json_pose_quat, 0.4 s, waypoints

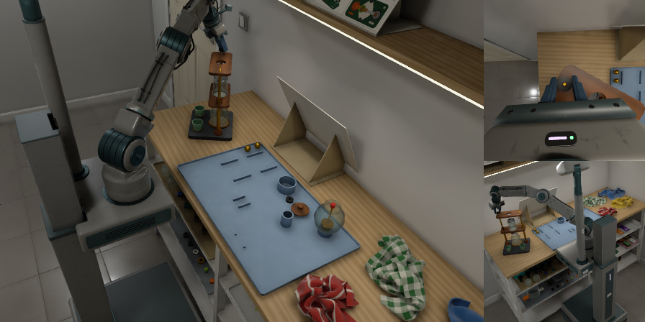R 640 440 358, 42 1 -91, 4 -100 1, 29. Base. Camera -140 -964 1024, 43 65 -63, 86 -51 7
{"arm": {"position": [0.640, 0.440, 0.358], "rotation": [0.000, 0.976, 0.021, 0.215], "gripper": 0.029}, "base": [0.000, 0.000, 0.000]}

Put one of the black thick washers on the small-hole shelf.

{"arm": {"position": [0.640, 0.440, 0.353], "gripper": 0.024}}
